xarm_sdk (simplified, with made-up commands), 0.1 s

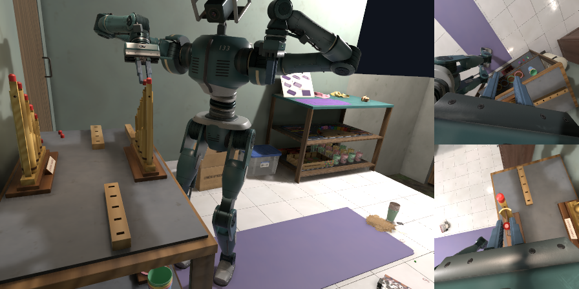R 480 -57 335, 37 43 -82, 75 -66 0, 15. L 316 315 365, 0 0 -100, 100 2 0, 31. Base. Camera 1231 541 456, -87 -37 -33, -42 90 8
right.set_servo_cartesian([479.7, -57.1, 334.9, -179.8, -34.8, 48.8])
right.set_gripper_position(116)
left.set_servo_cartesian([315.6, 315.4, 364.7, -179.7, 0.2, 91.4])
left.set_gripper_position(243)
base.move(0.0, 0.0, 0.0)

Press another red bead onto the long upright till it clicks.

right.set_servo_cartesian([479.4, -57.9, 334.2, -179.8, -34.8, 48.9])
right.set_gripper_position(0)
left.set_servo_cartesian([315.7, 315.3, 364.7, -179.7, 0.2, 91.4])
base.move(0.2, 0.1, 0.0)
